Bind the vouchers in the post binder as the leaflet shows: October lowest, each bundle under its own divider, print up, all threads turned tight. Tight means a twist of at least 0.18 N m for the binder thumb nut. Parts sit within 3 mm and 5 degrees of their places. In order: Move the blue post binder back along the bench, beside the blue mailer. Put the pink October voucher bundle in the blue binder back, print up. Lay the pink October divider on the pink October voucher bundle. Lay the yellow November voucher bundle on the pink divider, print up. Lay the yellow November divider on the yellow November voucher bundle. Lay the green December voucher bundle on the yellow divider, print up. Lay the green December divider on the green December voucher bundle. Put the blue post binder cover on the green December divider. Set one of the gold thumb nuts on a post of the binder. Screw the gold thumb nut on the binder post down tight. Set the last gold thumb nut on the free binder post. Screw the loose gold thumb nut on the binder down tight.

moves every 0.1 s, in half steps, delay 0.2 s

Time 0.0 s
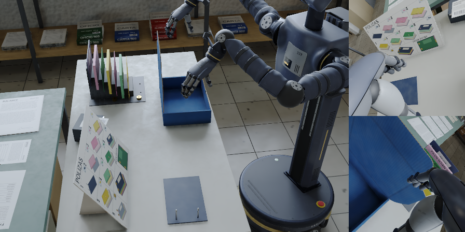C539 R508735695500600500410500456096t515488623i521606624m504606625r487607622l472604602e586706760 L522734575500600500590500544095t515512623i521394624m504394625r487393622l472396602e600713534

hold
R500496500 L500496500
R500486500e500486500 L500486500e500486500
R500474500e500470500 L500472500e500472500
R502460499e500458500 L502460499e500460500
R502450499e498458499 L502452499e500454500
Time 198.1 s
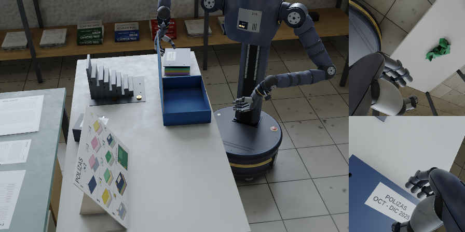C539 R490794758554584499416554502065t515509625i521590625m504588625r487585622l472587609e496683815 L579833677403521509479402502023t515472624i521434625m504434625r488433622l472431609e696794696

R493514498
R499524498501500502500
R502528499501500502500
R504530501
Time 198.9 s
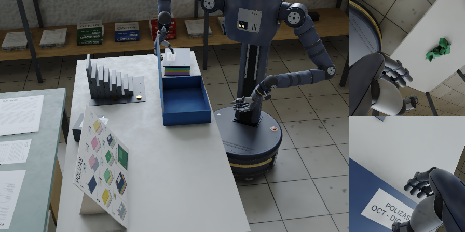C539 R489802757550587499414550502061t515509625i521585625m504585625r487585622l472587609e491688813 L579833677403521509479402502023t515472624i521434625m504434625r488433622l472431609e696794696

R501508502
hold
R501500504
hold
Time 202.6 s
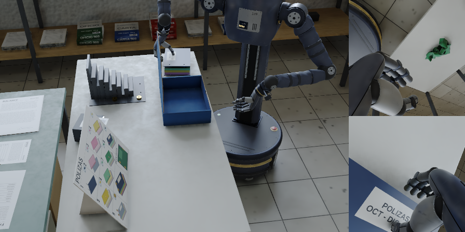C539 R489805760550586499414550502061t516509624i521585625m504585625r487585622l472587609e490690813 L579833677403521509479402502023t515472624i521434625m504434625r488433622l472431609e696794696

R502504506
R501502504t501500500
Rt502498500
Rt502497500
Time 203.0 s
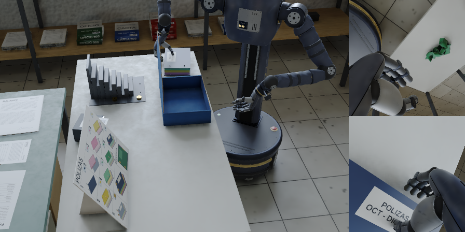C539 R489806761550586499414550502058t513512625i521585625m504585625r487585622l472587609e490690813 L579833677403521509479402502023t515472624i521434625m504434625r488433622l472431609e696794696

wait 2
R500498500 L500498500
R500488500e501484496 L500490500e500490500
R500476500e500472494 L500476500e500476500
R501466502e499464498 L500464500e500464500
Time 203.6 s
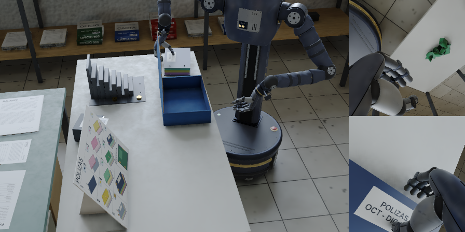C539 R489806761550587499413550502060t515509625i521585625m504585625r487585622l472587609e490689813 L579832677403521509479402502023t515472624i521434625m504434625r488433622l472431609e696794696

R500458500e502458501 L500456500e500458500
R500448500e506448500 L500448500e501456498
R500448500e506448500 L500448500e501456498
R500454500e502454501 L502454499e500458500
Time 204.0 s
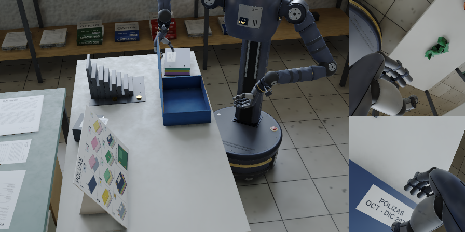C539 R489797761550587499413550502060t515509625i521585625m504585625r487585622l472587609e491679812 L579824677403521509479402502023t515472624i521434625m504434625r488433622l472431609e696785696

R500458500e500460500 L502458499e500458500
R500462500e498462501 L500462500e500460500
R500460500e500460500 L498462501e500460500
R500462500e498462501 L500462500e500460500
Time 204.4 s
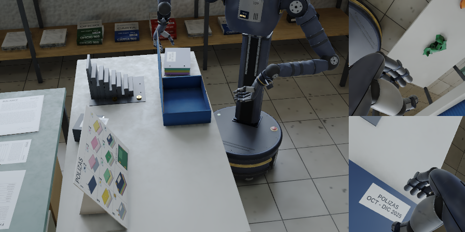C539 R489788761550587499413550502061t515509625i521585625m504585625r487585622l472587609e492671812 L579815677403521509479402502023t515472624i521434625m504434625r488433622l472431609e697778696

R500460500e500460500 L500460500e500460500
R500462500e498462501 L500462500e501460502
R500458500e500458500 L500458500e500458500
R500458500e500458500 L500458500e500458500
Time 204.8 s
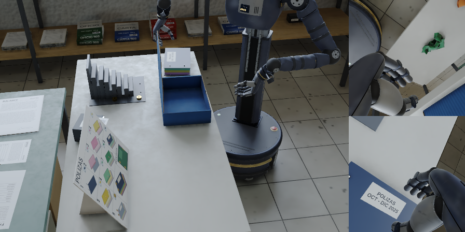C539 R489780761550587499413550502061t515509625i521585625m504585625r487585622l472587609e491663812 L579806677403521509479402502023t515472624i521434625m504434625r488433622l472431609e696769696

R500458500e500458500 L500458500e500458500
R500458500e500458500 L500458500e500458500
R500458500e500458500 L500458500e500458500
R500460500e498460501 L500460500e501458502
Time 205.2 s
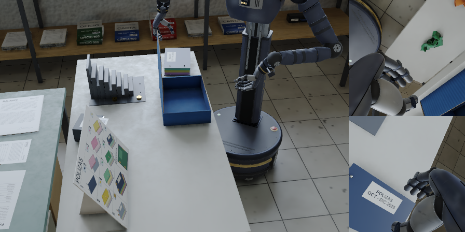C539 R489771761550587499413550502061t515509625i521585625m504585625r487585622l472587609e491654813 L579798677403521509479402502023t515472624i521434625m504434625r488433622l472431609e696760696

R500466500e494466500 L500468500e501458502
R500478500e491476499 L500478500e499466502
R500490500 L500488500
hold
